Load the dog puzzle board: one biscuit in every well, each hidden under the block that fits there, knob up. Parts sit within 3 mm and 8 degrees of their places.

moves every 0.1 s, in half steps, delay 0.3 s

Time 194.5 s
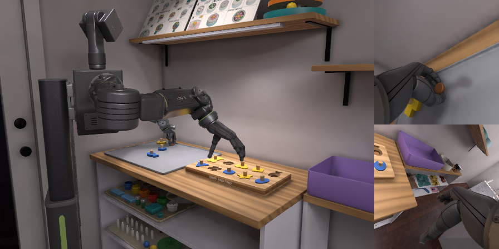C511 R530567470500600500598500480081t513490603i518589604m503590605r489590602l476588586e461521413 L473617716500600500460500408025t512480604i520442605m505443605r492466555l482467550e405542658

Lt501493499i500502499m500503499r500500499l500499499
Lt501489497i500504499m500505498r500500497l501500498
L497490499
L497474499t501489497i499506499m500506498l501500498
L503446492r500500498l501500498
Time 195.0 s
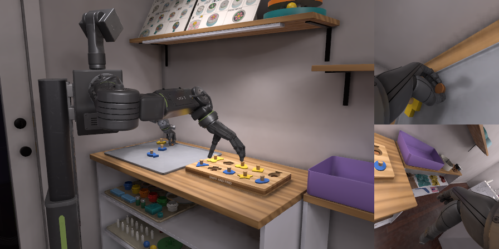C511 R530567470500600501598500480081t513490603i518589604m503590605r489590602l476588586e461521413 L473617716500600500460500408021t512478604i520445605m505445605r492466555l482467549e406542658

L514420482500502500500t501490498r500500498
L537412457500508500500r500500498l500500498e487460511
L566418427500514500500
L590440396500518500500r500500498l500500498
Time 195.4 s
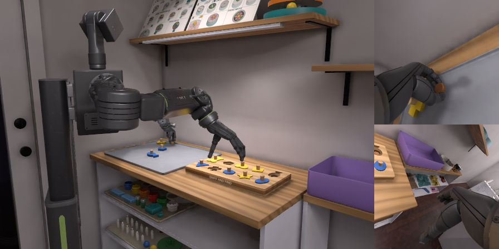C511 R530567470500600500598500480081t513490603i518589604m503590605r489590602l476588586e461521413 L474613715500600500460500408019t513477604i520445605m505445605r492466552l483467547e404540658

L607464374498522501500
L615482360498524501500
L615492351500526500500r500499498l500499499
L614496348499524498500e578526480
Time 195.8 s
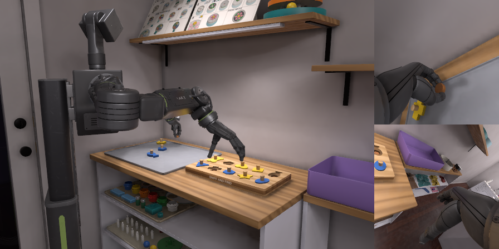C511 R530567470500600500598500480081t513490603i518589604m503590605r489590602l476588586e461521413 L485601703500600501453501412019t513478604i520445605m505446605r492467550l482467545e403535660

L609496345499524498500
L606498344499524498500
L603498341500526500500
L600498338500526500500
